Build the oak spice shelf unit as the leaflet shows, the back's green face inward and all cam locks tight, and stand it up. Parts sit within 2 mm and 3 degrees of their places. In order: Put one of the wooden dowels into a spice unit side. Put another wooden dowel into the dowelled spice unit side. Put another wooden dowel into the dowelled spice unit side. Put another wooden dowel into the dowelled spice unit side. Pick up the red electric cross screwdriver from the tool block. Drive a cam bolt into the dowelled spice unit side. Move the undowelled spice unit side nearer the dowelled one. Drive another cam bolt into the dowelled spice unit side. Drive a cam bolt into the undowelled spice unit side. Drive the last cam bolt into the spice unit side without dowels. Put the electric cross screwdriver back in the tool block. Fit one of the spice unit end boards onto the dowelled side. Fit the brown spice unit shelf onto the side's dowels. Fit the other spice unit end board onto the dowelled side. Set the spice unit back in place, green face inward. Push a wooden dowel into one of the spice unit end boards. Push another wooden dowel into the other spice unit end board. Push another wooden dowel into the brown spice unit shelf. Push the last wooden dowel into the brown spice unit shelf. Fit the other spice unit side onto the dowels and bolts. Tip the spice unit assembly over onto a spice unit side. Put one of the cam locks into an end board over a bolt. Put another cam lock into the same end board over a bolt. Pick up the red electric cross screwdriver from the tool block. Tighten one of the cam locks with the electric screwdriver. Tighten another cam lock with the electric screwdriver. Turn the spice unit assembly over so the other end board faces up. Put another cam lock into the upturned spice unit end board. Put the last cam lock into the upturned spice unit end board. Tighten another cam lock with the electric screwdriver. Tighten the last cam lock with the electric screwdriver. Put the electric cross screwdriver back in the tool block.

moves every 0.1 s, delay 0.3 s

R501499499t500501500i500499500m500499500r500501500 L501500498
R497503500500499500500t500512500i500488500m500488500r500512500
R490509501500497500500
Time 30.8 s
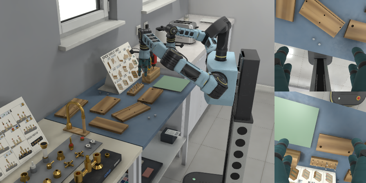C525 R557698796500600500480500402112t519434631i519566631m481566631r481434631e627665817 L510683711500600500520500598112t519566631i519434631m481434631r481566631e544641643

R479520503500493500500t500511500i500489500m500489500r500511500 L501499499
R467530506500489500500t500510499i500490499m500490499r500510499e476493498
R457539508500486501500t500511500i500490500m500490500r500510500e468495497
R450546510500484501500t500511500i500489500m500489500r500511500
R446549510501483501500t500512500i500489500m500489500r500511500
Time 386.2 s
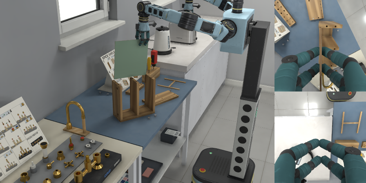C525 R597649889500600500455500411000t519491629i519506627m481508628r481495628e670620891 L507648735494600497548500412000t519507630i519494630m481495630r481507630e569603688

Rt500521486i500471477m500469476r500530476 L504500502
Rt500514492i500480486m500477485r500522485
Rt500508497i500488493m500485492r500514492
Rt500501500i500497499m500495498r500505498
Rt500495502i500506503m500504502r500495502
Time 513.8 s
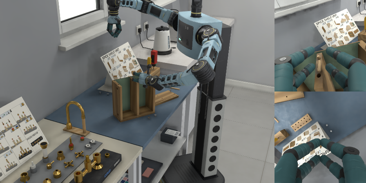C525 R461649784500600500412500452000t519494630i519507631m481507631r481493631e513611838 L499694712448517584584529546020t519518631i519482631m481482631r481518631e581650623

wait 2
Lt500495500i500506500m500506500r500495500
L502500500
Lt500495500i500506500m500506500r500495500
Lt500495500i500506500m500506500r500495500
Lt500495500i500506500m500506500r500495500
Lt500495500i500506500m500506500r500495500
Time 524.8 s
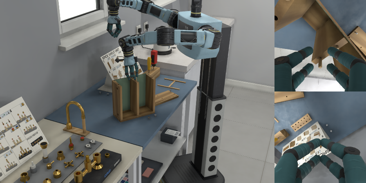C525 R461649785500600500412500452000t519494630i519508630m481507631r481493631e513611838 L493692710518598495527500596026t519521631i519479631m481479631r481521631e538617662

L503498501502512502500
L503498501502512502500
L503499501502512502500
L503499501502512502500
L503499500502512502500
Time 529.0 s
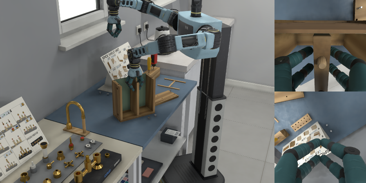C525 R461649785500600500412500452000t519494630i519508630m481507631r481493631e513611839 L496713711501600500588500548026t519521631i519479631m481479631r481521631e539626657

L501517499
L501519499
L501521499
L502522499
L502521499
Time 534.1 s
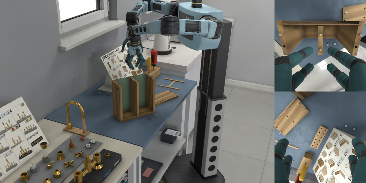C525 R492675778500600501400500507112t519434631i519566631m481566631r481435631e520610848 L496677711500600500588500548026t519521631i519479631m481479631r481521631e542601654

R546555490499523500500
R546555490499522500500
R546555490500522500500e482529476
R546555489500522500500e482533471
R545555489499522500500
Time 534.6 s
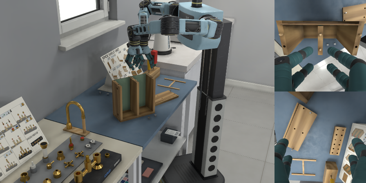C525 R511699773500600500408499540112t519434631i519566631m481566631r481434631e516617844 L496677711500600500588500548026t519521631i519479631m481479631r481521631e542601654

R545554489499522500500
R543553490499521500500
R535549492499517500500
R525544494499513501500
R514536497
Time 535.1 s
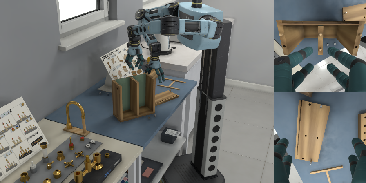C525 R530723769500600501426500567112t519434631i519566631m481566631r481434631e510632832 L496677711500600500588500548026t519521631i519479631m481479631r481521631e542601654

R507527499 L501500499
R503516500
R501507500500500500500
hold
hold
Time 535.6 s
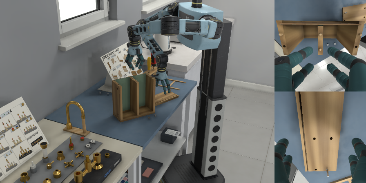C525 R540741767500600500439500579112t519434631i519566631m481566631r481434631e512646825 L496677711500600500588500548026t519521631i519479631m481479631r481521631e542601654

hold
hold
hold
R500500499
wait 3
R502506500
R502513500
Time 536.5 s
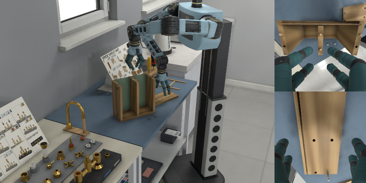C525 R540743767500600500439500579112t519434631i519566631m481566631r481434631e512647824 L496677711500600500588500548026t519521631i519479631m481479631r481521631e542601654

R502521500
R502525500
R502524501
R502520500
R501516500e501506492
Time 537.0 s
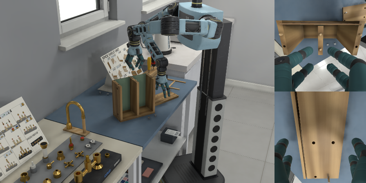C525 R540748767500600500439500579112t519434631i519566631m481566631r481434631e513648823 L496677711500600500588500548026t519521631i519479631m481479631r481521631e542601654

R501513500
R501509500
hold
hold
hold
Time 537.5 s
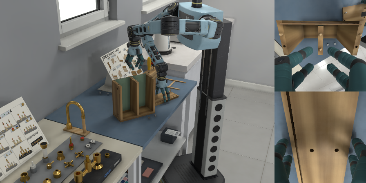C525 R540756767500600500439500579112t519434631i519566631m481566631r481434631e514652820 L496677711500600500588500548026t519521631i519479631m481479631r481521631e542601654

Rt500505500i500494500m500495500r500505500 Lt500506500i500494500m500494500r500506500
Lt500518500i500482500m500482500r500518500
Rt500505500m500495500 Lt500529500i500471500m500471500r500529500
Rt500501500i500498500m500499500r500501500 Lt500536500i500463500m500464500r500536500
Rt500513503i500479504m500480504r500520504 Lt500527500i500469500m500470500r500530500
Rt500527504i500458503m500459503r500541503 Lt500516499i500480499m500480499r500520499
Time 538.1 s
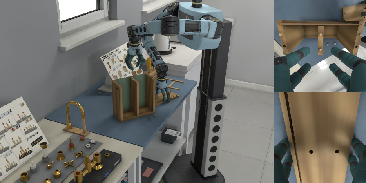C525 R540757767500600500439500579109t519438631i519563631m481563631r481438631e514653819 L496677711500600500588500548046t519532631i519470632m481470631r481530631e542601654

Rt500537502i500443497m500443498r500556497 Lt500507499
hold
R501498500r500555497 L501498499
R502491500i500444496 L501493498504501502500
R503480501 L499485497509502504500
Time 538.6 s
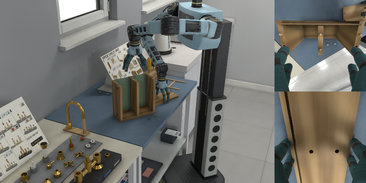C525 R540757767500600500439500579104t519440632i519560631m481561632r481440632e514653819 L496677711500600500588500548112t519565631i519435632m481435631r481565631e542601654

R507466505501501499500 L492476497516503507500
R510455508501504498500 L485468497522505509500
R506443506503510493500 L478461498528506510500
R498434501505517489500 L474457498531507511500
R492429497507521485500e490462518 L470454498534507512500
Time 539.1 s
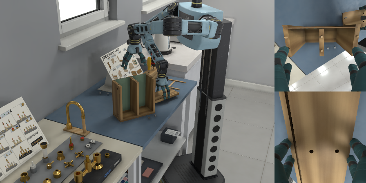C525 R541749768501600500439500579103t519441632i519560631m481561632r481441632e514650822 L494672711495599512589499545112t519566631i519434631m481434631r481566631e544601649

R489426495507524483500 L469454498535507513500
R488425494508525482500 L469454497535506512500
R488425493507525481500 L469454497535506511500e505526494
R489425494507525481500 L470454498536506510500
R489425494506524481500 L469454500537506509500
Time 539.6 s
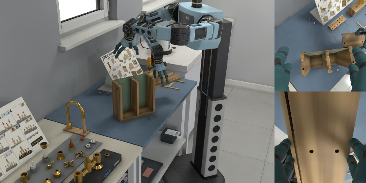C525 R540721769519598505463503593103t519441632i519560631m481561632r481441632e511636832 L482653712483582555594496534112t519566631i519434631m481434631r481566631e552607637

R488424495503524481500 L469454501537507508500
R488424495501524480500 L470455501537507508500
R488425496498525480500 L472459501535506508500e477527537
R489425496497525480500 L475463502531505507500e476522543
R489425496496525480500 L481472502524504505500e480514541
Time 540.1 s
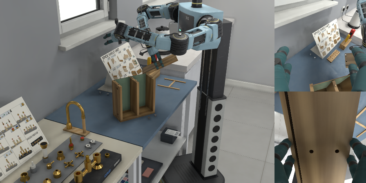C525 R535689766545589501499500600103t519441632i519560631m481561632r481441632e513624839 L468633712483541589597494522112t519566631i519434631m481434631r481566631e551619638

R489425495495525480500 L488480502518503503500e483506534
R487428494494525480500 L495490502
R482435491494525481500t500527493i500457482m500460482r500538482
R471449486492525481500t500542479i500459471m500460469r500539470
R468467484492522484500t500509499i500503504m500500502r500500502 L502499499501500500500
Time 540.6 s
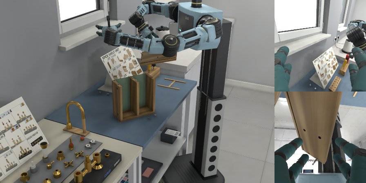C525 R530658764564573476535500594039t519467634i519523633m481522634r481480634e521615848 L458619712487505599599495513112t519566631i519434631m481434631r481566631e543626653

R476483488m500504505r500495505
R488494494t500499502i500511509r500496504
Rt500504501i500504505m500498502r500501502
Ri500498501m500496500r500503500
Rt500504500r500504500
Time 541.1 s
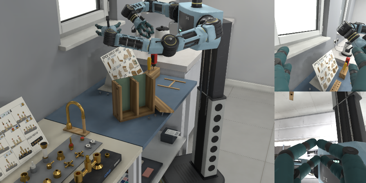C525 R520641759567556451560497580001t519486631i519504628m481508630r481492630e524613851 L458618712487502599599495513112t519566631i519434631m481434631r481566631e541626655

Rt500506500i500498500 B499499498
Rt500504499i500497499m500495498r500504498 B492495487
Rt500514493i500480489m500478488r500521489 B481489469
Rt500514492i500478487m500476487r500522487 B471484452
Rt500507496i500488494m500487494r500512494 B465481442
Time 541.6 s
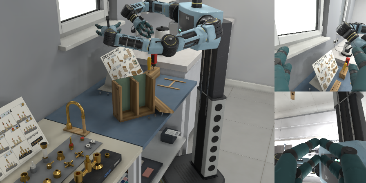C525 R519641759567555450561497579000t519492632i519505631m481507632r481493631e524613851 L458618713488502599599495512112t519566631i519434631m481434631r481566631e541626656

Rt500501499i500495498m500495498r500505498 B464480441
Ri500496498r500504498 B468482447
Rm500495498 B476487461
B488493479
Rt500502499i500496498
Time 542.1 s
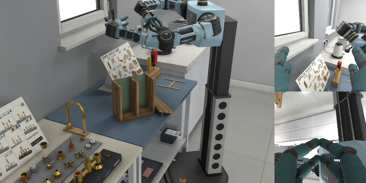C525 R538640789556555438575498566000t519492631i519504631m481506631r481494631e555613875 L469618755507502600600495493112t519566631i519434631m481434631r481566631e539627678

Rm500495497
Rm500496497r500504498
hold
hold
hold
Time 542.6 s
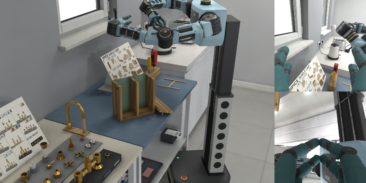C525 R541641793553555436578497562000t519492631i519504631m481506631r481493631e568613883 L471619763512501599599495488112t519566631i519434631m481434631r481566631e539626689

hold
Ri500497498
hold
hold
hold
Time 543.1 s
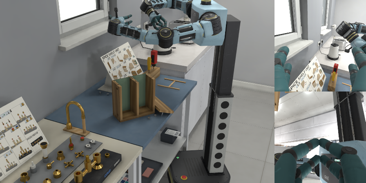C525 R543640795553555435578497562000t519492631i519504631m481506631r481493631e569613883 L472618765512502599599495488112t519566631i519434631m481434631r481566631e539626689

hold
Rm500496498r500503498 L508506499497498501500
L511516498493496502500
L518531497488493503500
L525542496483491505500
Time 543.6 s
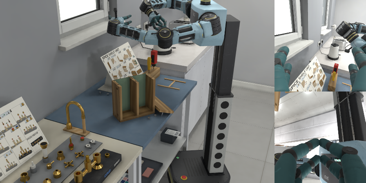C525 R542641795553555435578497562000t519492630i519505630m481506631r481493631e569613883 L472618765512502599599495488112t519566631i519434631m481434631r481566631e539626689

L533552496479489506500
L537559497476488506500e525506452
L539562498475487506500e524498456
L538564498475487506500e520490463
L538563498475487507500
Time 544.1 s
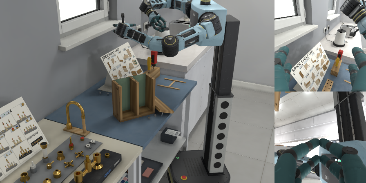C525 R542641795553555435578497562000t519492630i519505630m481506630r481493630e569613883 L480635764499524597600500502112t519566631i519434631m481434631r481566631e545633675

L537563498474487507500
L538563498474488505500
L538563499474488504500
L538563499474487502500
L536562499474486500500
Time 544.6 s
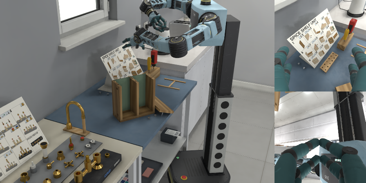C525 R542641795553555435578497562000t519492630i519505630m481506630r481493630e569613883 L495663764477557579597513520112t519566631i519434631m481434631r481566631e554630659

L535562500474486498500
L534562500474486496500
L535563500474486496500
L535564500473485496500e488529549
Rm500497498 L535564500473485496500e491530555
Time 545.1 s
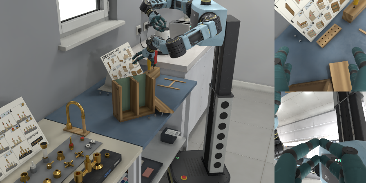C525 R542641795553555436578497562000t519492630i519505630m481506630r481493630e569613883 L510691763465581547593522530112t519566631i519434631m481434631r481566631e551632663

L535564500473486496500e496531559
Rr500503499 L533561500475487496500e502531558
Rm500497499 L530556499477488496500
L520547498484491497500
L509539496490495498500
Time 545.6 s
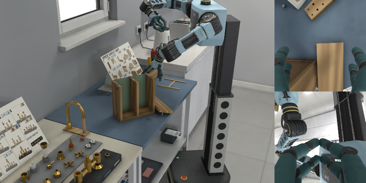C525 R542641795553555436578497562000t519492630i519505630m481506630r481493630e569613883 L524719762465594506587530539112t519566631i519434631m481434631r481566631e547644683

L500531495
L497525495
L497515496500500500500
L499507498
hold
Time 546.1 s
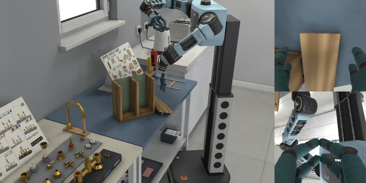C525 R542641795553555436578497562000t519492630i519505630m481507630r481493630e569613883 L530737761469594485584534542112t519566631i519434631m481434631r481566631e551654699

Rt500501499
hold
Rm500496499
L499503499
L496509498
Rt500500501i500502501m500501501r500499501 L493516497e502502507
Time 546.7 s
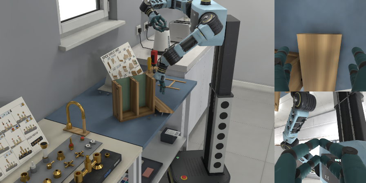C525 R542641795553555435578497562000t519491630i519505630m481507630r481493630e569613883 L529740761469594485584534542112t519566631i519434631m481434631r481566631e552656700

L492520496
Rt500501501m500501500 L492520496
Rt500503500r500501500 L494517496
Rt500503498i500494497m500494497r500506497 L496514496
Rt500514491i500478486m500477486r500522486 L497511497
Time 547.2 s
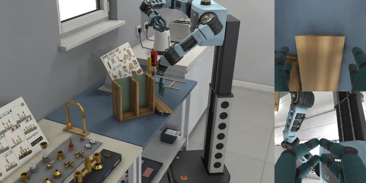C525 R542641795553555435578497562000t519491631i519506631m481507631r481492631e569613883 L527745760469594485584534542112t519566631i519434631m481434631r481566631e553657702

Rt500523484i500465473m500465473r500534473 L498508498
Rt500518489i500472480m500472480r500528480 L499506498
Rt500510495i500481489m500481489r500518489 L500504499
Rt500503498i500491495m500491495r500509495 L500502499
Rt500497501i500500499m500500499r500499500
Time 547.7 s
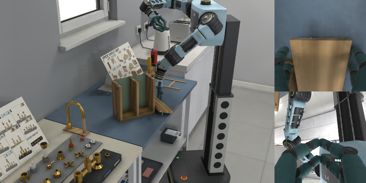C525 R542641795553555435578497562000t519494629i519504629m481505630r481495629e569613883 L524751759469594485584534542112t519566631i519434631m481434631r481566631e554659704

Ri500501500
L501500499
Rr500501499
Rt500510495i500484491m500484491r500516491 Lt500495500i500505500m500505500r500495500
Rt500520487i500471478m500471478r500529478
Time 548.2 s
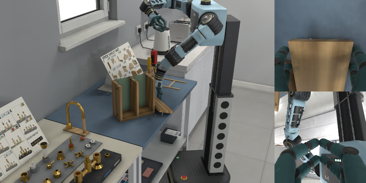C525 R542641795553555435578497562000t519491630i519506630m481506629r481493630e569613883 L524752759469594485584534542112t519566631i519434631m481434631r481566631e555659704

Rt500522485i500468474m500468474r500532474 L501501499t500495500r500495500
Rt500515491i500477483m500476483r500524483 L500501499t500499500i500499500m500501500r500499500
Rt500508495i500486490m500485490r500515490 Lt500487503i500519504m500520504r500480504
Rt500501499i500495496m500494496r500506496 L500501499t500473503i500541503m500541503r500459503
Rt500496502i500504501m500503501r500497501 L500501499500500500500t500462502i500557498m500557498r500443498
Rt500496502m500503501r500497501 Li500556497m500556497
hold
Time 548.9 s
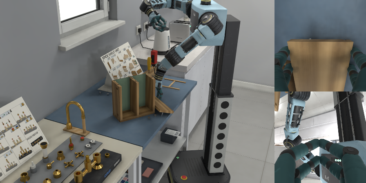C525 R542641795553555435578497562000t519493628i519503628m481505628r481494628e569613883 L524753759470594485584534542106t519561631i519439632m481439631r481561631e555659704

Rt500504498i500494497m500494497r500506497 Li500556497m500556497r500446497
Rt500517491i500477486m500478486r500522486
Rt500526484i500466473m500467473r500533473
Rt500521487i500470477m500471476r500530476
Rt500515492i500478485m500479485r500522485
Rt500509496i500487492m500487492r500513492
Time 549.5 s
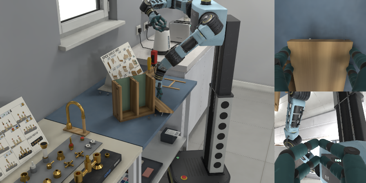C525 R542641795553555435578497562000t519492628i519503627m481505628r481494628e569613883 L524753759470594485584534542104t519559631i519439632m481439632r481560632e555659705

Rt500502499i500496498m500496498r500504498
Rt500496502i500505502m500504502r500495502
Rr500496502
Rt500497501
Rt500502499i500497499m500497499r500504499
Rt500515493i500480489m500479489r500521489
Rt500525485i500467475m500467475r500534475
Rt500523485i500469474m500468474r500533474
Rt500516490i500477482m500476482r500525482
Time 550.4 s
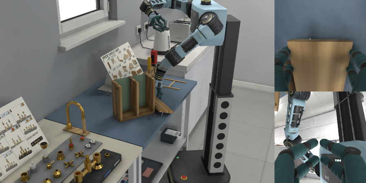C525 R542641795553555435578497562001t519489629i519507629m481508628r481491629e569613883 L524753759470594485584534542104t519559631i519439632m481439632r481560632e555659705

Rt500509495i500485490m500484490r500517490
Rt500503499i500494497m500493496r500508496
Rt500497502i500503502m500502501r500498501
Rt500496502i500505502m500503502r500496502
Rm500503501r500497501
Rt500503499i500496498m500497498r500504498
Rt500516492i500479487m500479487r500521487
Rt500525485i500466474m500467474r500534474
Ri500470475r500531475
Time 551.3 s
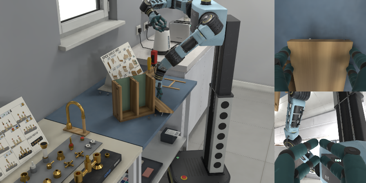C525 R542641795553555435578497562002t519489630i519507629m481507629r481491629e569613883 L524753759470594485584534542104t519559631i519439632m481439632r481560632e555659705

Rt500515491i500478484m500477484r500523484
Rt500509495i500486491m500485491r500515491
Rt500503499i500495497m500494497r500506497
Rt500496502i500505502m500504502r500496502
Ri500505502m500504502
hold
Rt500509496i500488494m500487493r500513493
Rt500520488i500473481m500472480r500528480
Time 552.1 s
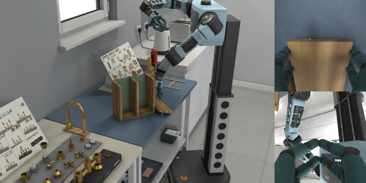C525 R542641795553555435578497562000t519490629i519505627m481506628r481492628e569613883 L524753759470594485584534542104t519559631i519439632m481439632r481560632e555659705

Rt500525483i500467472m500466471r500534471
Rt500519488i500474480m500473479r500528479
Rt500512493i500482488m500481487r500520487
Rt500506497i500491494m500489494r500511494
Rt500499501i500499500m500498500r500502500
Rt500495502i500506503m500504502r500496502
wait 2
Rt500508496i500489494m500488494r500512494
